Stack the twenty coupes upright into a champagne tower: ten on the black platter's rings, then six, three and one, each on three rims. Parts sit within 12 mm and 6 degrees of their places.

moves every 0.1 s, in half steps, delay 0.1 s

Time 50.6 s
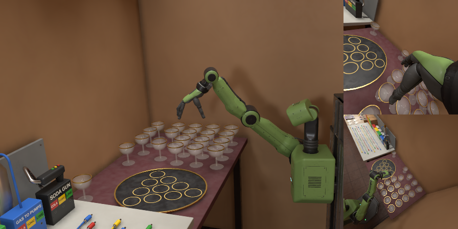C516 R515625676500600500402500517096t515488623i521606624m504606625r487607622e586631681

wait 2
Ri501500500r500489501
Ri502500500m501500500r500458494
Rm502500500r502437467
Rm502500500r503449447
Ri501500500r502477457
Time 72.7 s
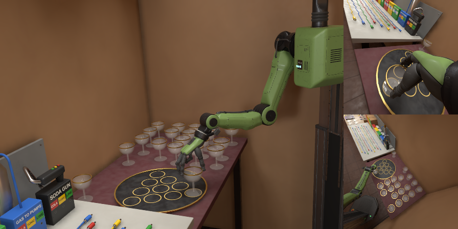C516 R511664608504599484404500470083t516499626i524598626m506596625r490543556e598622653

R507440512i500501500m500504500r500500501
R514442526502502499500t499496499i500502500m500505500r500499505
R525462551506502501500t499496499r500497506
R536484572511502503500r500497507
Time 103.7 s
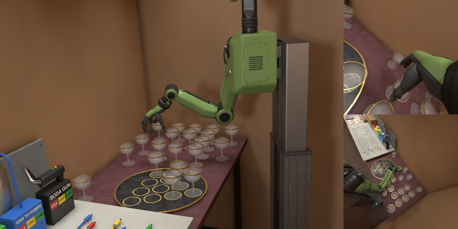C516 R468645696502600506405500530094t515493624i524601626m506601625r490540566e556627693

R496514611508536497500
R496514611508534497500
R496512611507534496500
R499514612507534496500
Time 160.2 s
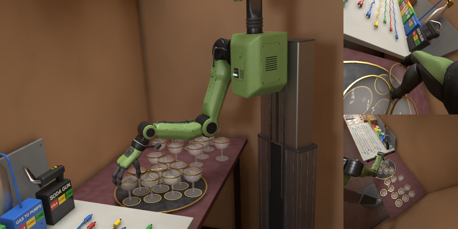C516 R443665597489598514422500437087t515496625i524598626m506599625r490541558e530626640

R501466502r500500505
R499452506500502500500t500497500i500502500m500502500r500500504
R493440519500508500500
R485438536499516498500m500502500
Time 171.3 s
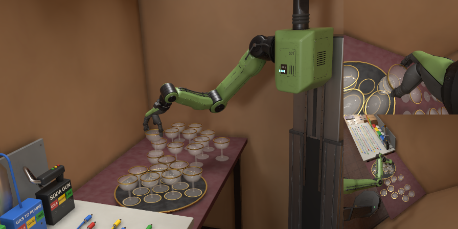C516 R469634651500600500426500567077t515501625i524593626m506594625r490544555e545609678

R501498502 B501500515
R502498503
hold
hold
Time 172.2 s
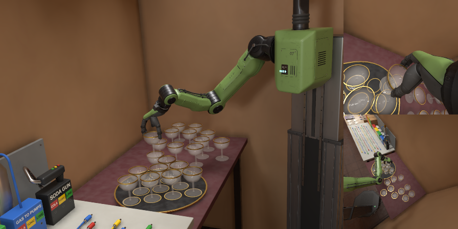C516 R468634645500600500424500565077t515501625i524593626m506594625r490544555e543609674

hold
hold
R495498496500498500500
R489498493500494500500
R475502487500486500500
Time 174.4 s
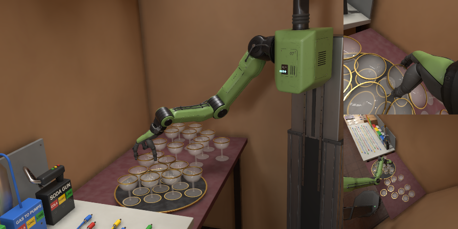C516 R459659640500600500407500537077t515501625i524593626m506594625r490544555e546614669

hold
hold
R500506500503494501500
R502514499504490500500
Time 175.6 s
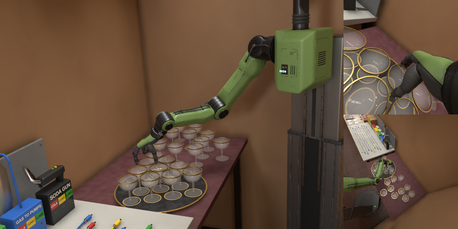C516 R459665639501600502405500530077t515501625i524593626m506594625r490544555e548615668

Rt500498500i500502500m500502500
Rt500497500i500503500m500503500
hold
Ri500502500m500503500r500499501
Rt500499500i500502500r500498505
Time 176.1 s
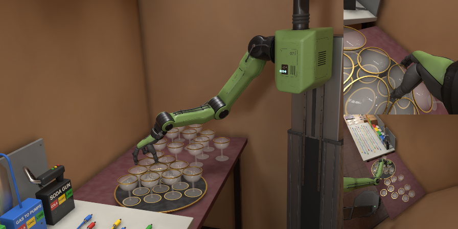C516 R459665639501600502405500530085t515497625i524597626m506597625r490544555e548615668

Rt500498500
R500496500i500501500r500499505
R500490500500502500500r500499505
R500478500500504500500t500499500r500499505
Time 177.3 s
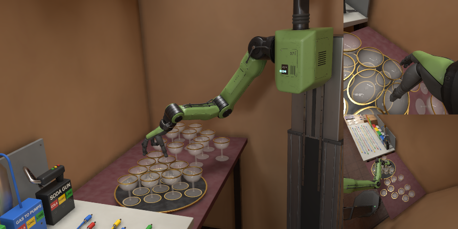C516 R471656641499600500409499542093t515493625i524601626m506601625r490540566e552616676

hold
hold
R500500500500500500500
hold
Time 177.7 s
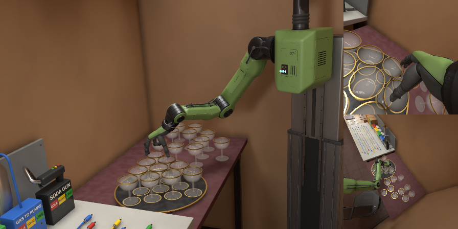C516 R472656641500600500409500542093t515493625i524601626m506601625r490540566e554616677

B499500495
B495500482
Rt500499500 B489500464
B484501449
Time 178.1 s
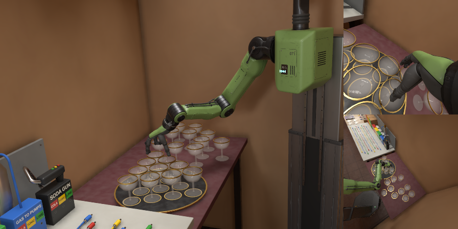C516 R474657647500600500411500545093t515493625i524601626m506601625r490540566e555616679

R506498506 B482501440
B482501439
B483501445
R498500497 B487501457
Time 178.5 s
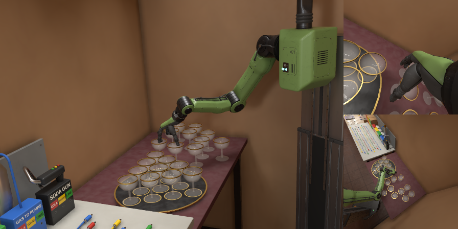C516 R487656681500600500420500560094t515492624i524601626m506601625r490540566e571616697

B492500474
R496500498
R495500496
hold
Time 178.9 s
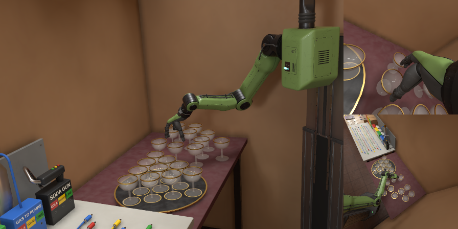C516 R493656692499600500424500565094t515492624i524601626m506601625r490540566e581616705

hold
hold
R504508502
R502518503500498500500
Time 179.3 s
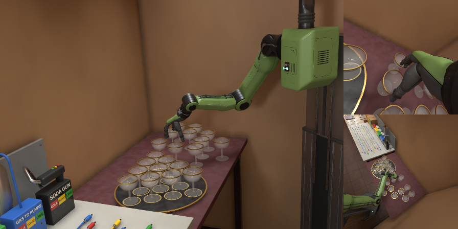C516 R492656692500600500424500565094t515492624i524601626m506601625r490540566e580616704

R501524502500496500500
R500524500500494500500
R502526499500492500500
R502526499500492500500t500504500i500496500m500496500
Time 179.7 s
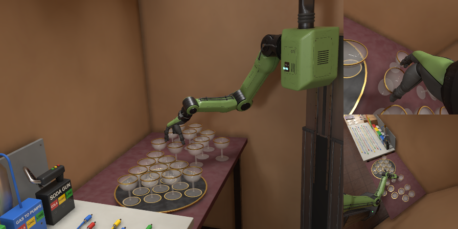C516 R492661692500600500422500563094t515492624i524601626m506601625r490540566e581617704

R500524500500492500500t500512500i500488500m500488500
R500518500500494500500m500488500
R500512500500496500500t500510499i500491499m500495500
R502510499t501504501i500501500m500499500
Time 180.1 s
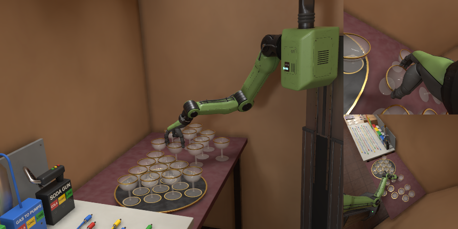C516 R492666692500600500419500559079t515499624i524592625m506593625r490540566e583618704

Rt501511502i499499501m500496500r500500497
Rt501516502i499495502m500492500
Ri499493501r500500497
Rt500516500i500490500m500489499r500500497
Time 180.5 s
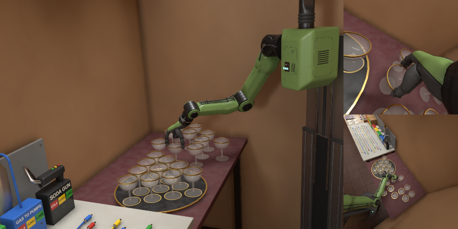C516 R492667692500600500419500558077t515501625i523594626m506594625r490540563e583618704

hold
R500494500500502500500t500516500r500500497
R500484500500504500500i499492501r500501497
R500466500500510500500
R499446498500514500500m500491500r500501497
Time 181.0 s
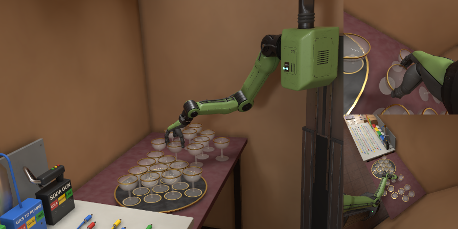C516 R493665692500600500420500560077t515501625i524592626m506593625r490541559e583618704

R496422490500516500500
R496406482500514500500
R491404463500500500500r500501499
R489414445500484500500
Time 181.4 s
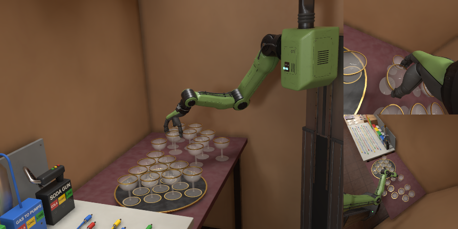C516 R492647690500600500426500568077t515501625i523592626m506593625r490542556e578615704

R488434432500472500500
R489452426500466500500
R490468424500464500500
R493478424500464500500
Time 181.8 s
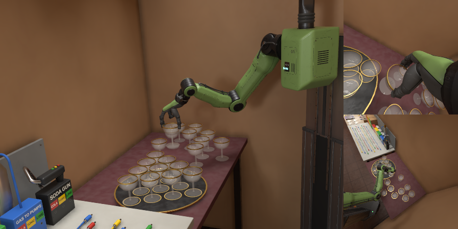C516 R489634675499600500414499551077t515501625i523592626m506593625r490542556e572615696

R496486422500464500500
R498490421500462500500
R501496419500462500500
R505500417500464500500
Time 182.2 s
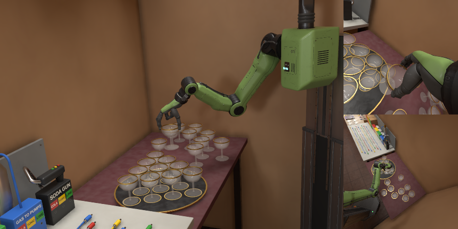C516 R488631659500600500403499525077t515501625i523592626m506593625r490542556e570618685

R505502414500464500500
R510502414500464500500
R516502412500464500500
R519500410500464500500t499517501i500492501r500501500
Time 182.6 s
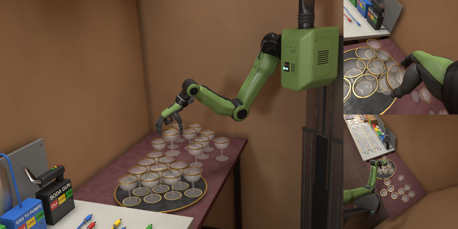C516 R490632641500600500400500498077t515501625i523592626m506593625r490542556e571620673

R521500409500464500500
R525502411500464500500
R528502416500468500500
R526502429498472501500
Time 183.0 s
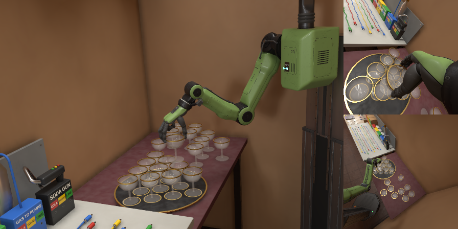C516 R495633622500600501404500471077t514501625i524592626m506593625r490543556e574621659

R520500450500480500500
R513500468500488500500
R507500484500494500500
R503500493
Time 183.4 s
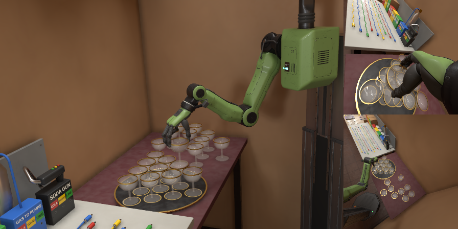C516 R498633612500600500409500458077t514501625i524592626m506593625r490543556e577621651

hold
Rt501517500
R500500500
R500506500497504499500
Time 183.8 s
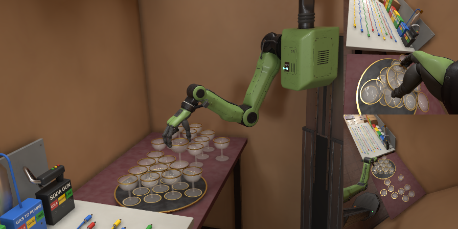C516 R498633612500600500410500457077t514501625i524592626m506593625r490543556e577621650

R502512499496506498500
R503516501496506498500
R502518499
R500518500500500500500
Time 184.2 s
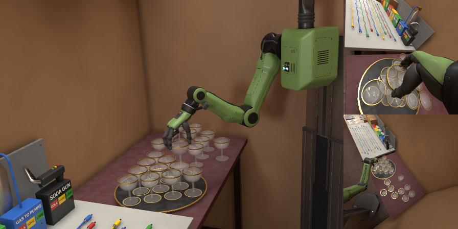C516 R499636612501600498408500461077t514501625i524592626m506593625r490543556e578622651

R500512500t502517500
R500506500
R500504500t501513501i500494500m500493500
R500504500t500504500i500498500m500498500
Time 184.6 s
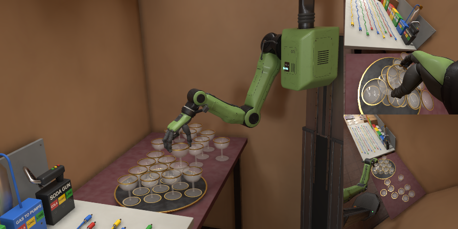C516 R499638612501600498408500461077t515501624i524592626m506593625r490543556e579622651

Rt499499500i500501500m500501500
Rt499498500i500502500m500502500
Rt499497500i500503500m500503500
Rt499497500i500503500m500504500
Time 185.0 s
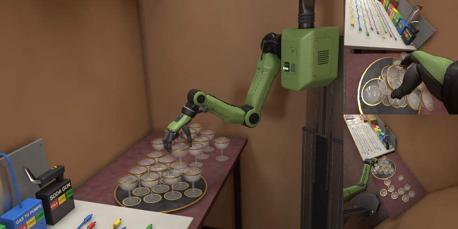C516 R499639612501600498408500461081t515498624i524594626m506595625r490543556e579623651

Ri500501500m500503500
Rt500499500i500501500m500502500r500499503
R500494500t501499500i500501500r500499505
R500486500i500502500r500499505
R500472500r500499505
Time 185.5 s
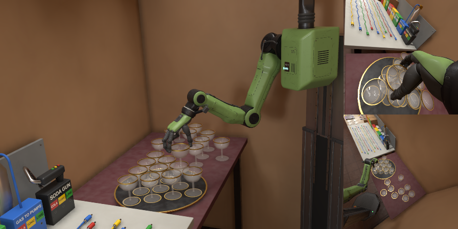C516 R499638612501600498408500461087t514496624i524597626m506599625r490542559e579623651

R500462500t500497500i499503500m500503500r500499504
R500464500r500498504
R502474499m500502500
R500486500
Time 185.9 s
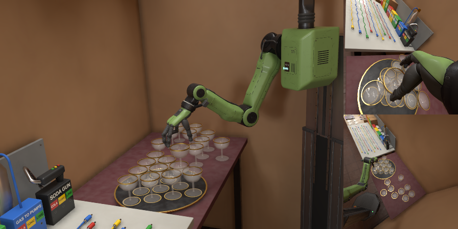C516 R499632612501600498408500461093t515493624i524601626m506601625r490541564e576621650

R500496500r500500501
hold
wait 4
R500502500
hold
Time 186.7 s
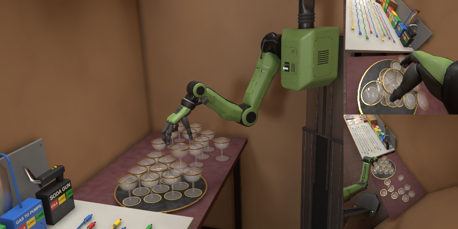C516 R499630612501600498408500461094t514492624i523601626m506601625r490540566e576620650

hold
hold
B501500498
B504500491
B507500481
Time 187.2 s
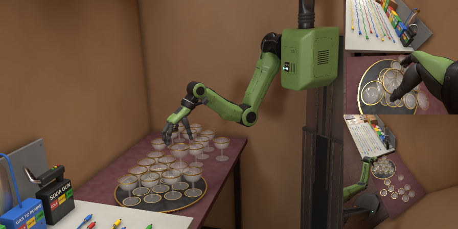C516 R499630612501600498408500461094t514492624i523601626m506601625r490540566e576621650

B511500471
B515500462
R498500501 B518499453
B521499445
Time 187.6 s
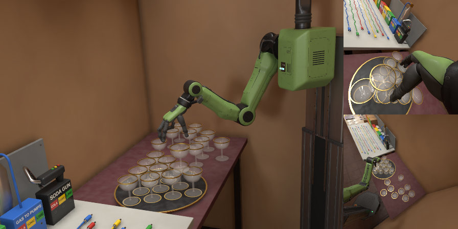C516 R493630623501600498405500468094t514492624i523601626m506601625r490540566e573621654

B523499439
R501500502 B526498434
B528498428
B529498425
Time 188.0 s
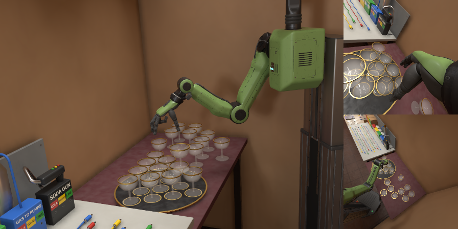C516 R484630649500600498401500487094t515492624i523601626m506601625r490540566e568621665

B530498422
B530498420
B530498420
B530498420
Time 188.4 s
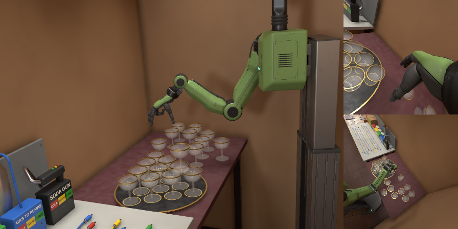C516 R479630683500600498401500510094t514492624i523601626m506601625r490540566e564621679

R501500502 B529498423
B527498427
B525498432
B523498439
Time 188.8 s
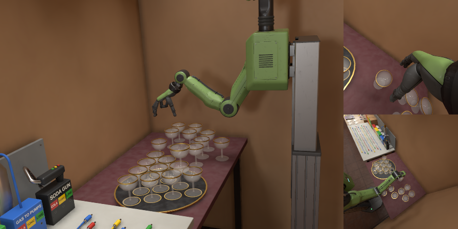C516 R482630717499600498406500533094t514492624i523601626m506601625r490540566e565621693

B521498447
B518499455
R499500498 B514499463
B510499471
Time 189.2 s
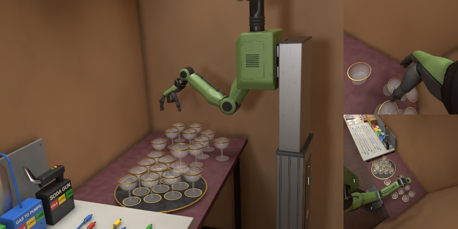C516 R489630741499600498412500548094t514492624i523601626m506601625r490540566e566621703

B507499480
B503499491
R499498498
hold
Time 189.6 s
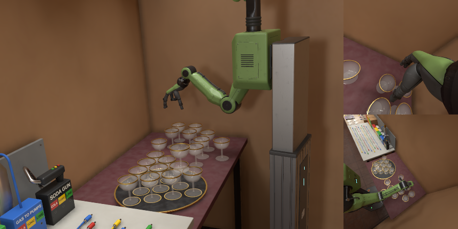C516 R492630749499600498415500553094t514492624i523601626m506601625r490540566e567621707

hold
hold
hold
hold
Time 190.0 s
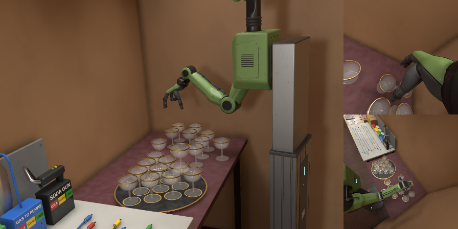C516 R492630748499600498415500553094t514492624i523601626m506601625r490540566e567621706

hold
R500504504500502500500 B500500500
R502512511
R505524523503504498500
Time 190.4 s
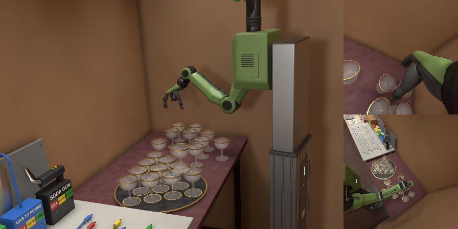C516 R493631749499600498416500554094t514492624i523601626m506601625r490540566e568621707

R506534536505504497500
R506550551507506496500
R507564564508506495500
R510570572510504494500
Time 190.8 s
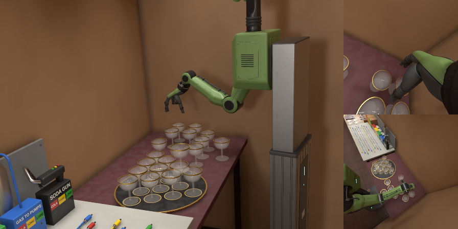C516 R494640758502600502418500557094t514492624i523601626m506601625r490540566e571621710

R511570574510502494500
R511562566510502494500
R510550553508500495500
R506534536506502499500
